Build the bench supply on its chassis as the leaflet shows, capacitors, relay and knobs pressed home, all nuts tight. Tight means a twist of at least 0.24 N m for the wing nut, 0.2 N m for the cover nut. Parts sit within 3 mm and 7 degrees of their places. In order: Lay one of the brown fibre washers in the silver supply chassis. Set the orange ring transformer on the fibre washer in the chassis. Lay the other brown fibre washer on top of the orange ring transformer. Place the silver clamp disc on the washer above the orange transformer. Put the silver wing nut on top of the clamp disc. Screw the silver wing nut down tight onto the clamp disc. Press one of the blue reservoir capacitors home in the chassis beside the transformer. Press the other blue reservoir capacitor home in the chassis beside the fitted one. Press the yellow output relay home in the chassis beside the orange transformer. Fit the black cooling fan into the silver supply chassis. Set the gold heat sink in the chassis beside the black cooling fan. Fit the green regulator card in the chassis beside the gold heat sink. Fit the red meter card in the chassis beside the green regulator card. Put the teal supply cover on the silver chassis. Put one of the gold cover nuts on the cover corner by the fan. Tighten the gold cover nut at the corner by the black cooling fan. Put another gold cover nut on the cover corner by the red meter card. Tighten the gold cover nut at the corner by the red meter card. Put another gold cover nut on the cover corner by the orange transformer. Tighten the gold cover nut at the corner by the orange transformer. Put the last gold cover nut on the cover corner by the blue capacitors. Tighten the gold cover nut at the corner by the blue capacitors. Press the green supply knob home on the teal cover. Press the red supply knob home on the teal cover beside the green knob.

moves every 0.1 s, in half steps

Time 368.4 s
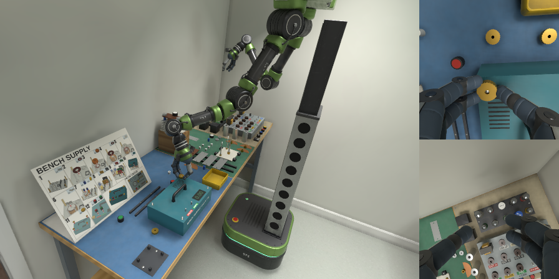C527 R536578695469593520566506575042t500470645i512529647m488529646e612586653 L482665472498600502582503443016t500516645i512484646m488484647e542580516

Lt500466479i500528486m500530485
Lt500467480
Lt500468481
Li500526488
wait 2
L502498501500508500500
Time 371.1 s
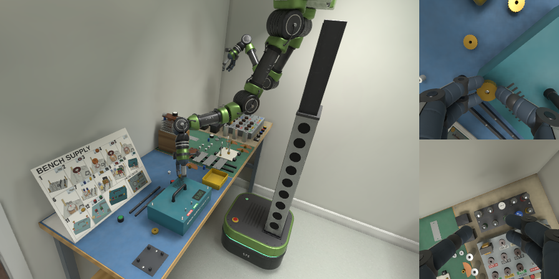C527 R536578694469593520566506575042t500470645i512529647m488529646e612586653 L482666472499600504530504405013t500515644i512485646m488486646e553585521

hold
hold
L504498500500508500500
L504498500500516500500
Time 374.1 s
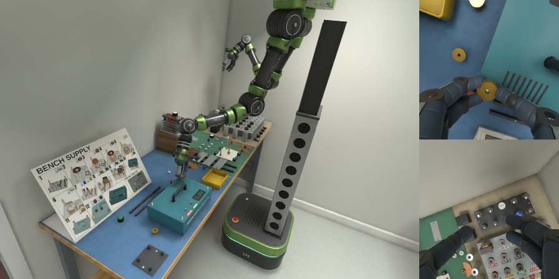C527 R536578694469593520566506575042t500470645i512529647m488529646e612586653 L481666472500600504480504402012t500515644i512485646m488487646e560587524

L504498500498534499500
L504498500499528502500
L505498498499520502500
hold
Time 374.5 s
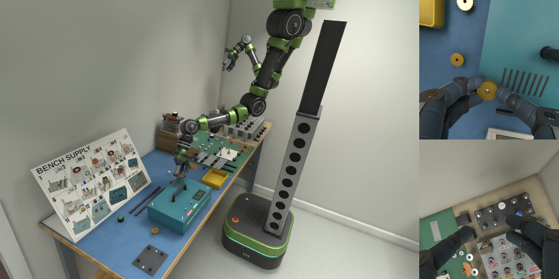C527 R536578694469593520566506575042t500470645i512529647m488529646e612586653 L481666472501600503465504406012t500515644i512485646m488487646e562588524

hold
hold
hold
L505498498500508500500
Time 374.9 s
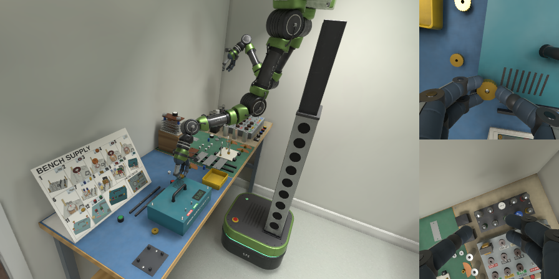C527 R536578695469593520566506575042t500470645i512529647m488529646e612586653 L481666472501600503462503407012t500515644i512484646m488487646e562588525

L505498498500516500500
L505498498500526500500
L505498498498534499500
L505498498498534499500
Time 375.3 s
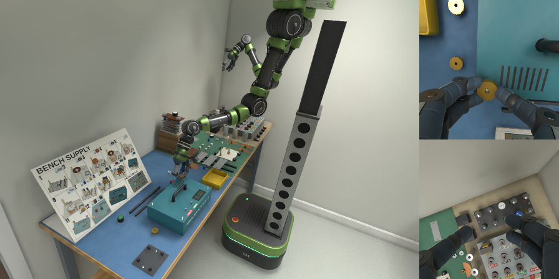C527 R536578695469593520566506575042t500470645i512529647m488529646e612586653 L481666472501600503451503413012t500515644i512484646m488487646e563588525

L505498498498530499500i500528485m500525487
L505498498500520500500
hold
hold
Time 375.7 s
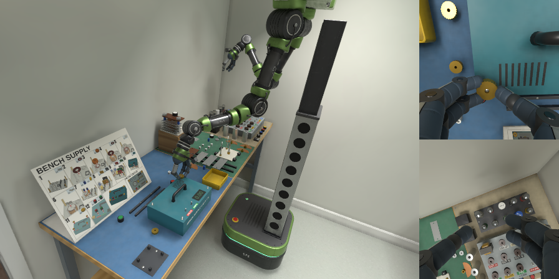C527 R536578695469593520566506575042t500470645i512529647m488529646e612586653 L481666472501600503443503418013t500515644i512484646m488487646e564588525

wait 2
Lt500484493i500516494m500513495
Lt500501500i500501500m500501500
Lt500501500i500499500m500499500
Lt500502500i500498500m500497500
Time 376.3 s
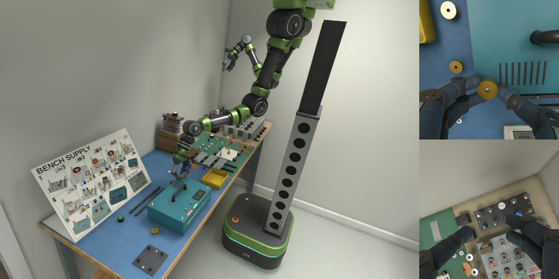C527 R536578695469593520566506575042t500470645i512529647m488529646e612586653 L481665472501600503442503418017t500518644i512482647m488486646e564588525

Lt500503500i500497500m500496500
Lt500505500i500496500m500492500
Lt500506501m500492500
Lt500503501m500492500
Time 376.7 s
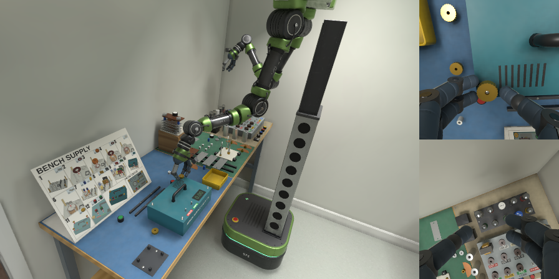C527 R536578694469593520566506575042t500470645i512529647m488529646e612586653 L481665472502600503442503419027t500523644i512478647m488478646e564588525

Lt500503501m500497500
Lt500502501
L502496501m500501500
L502488501t500502501
L502478501t500502501m500501500
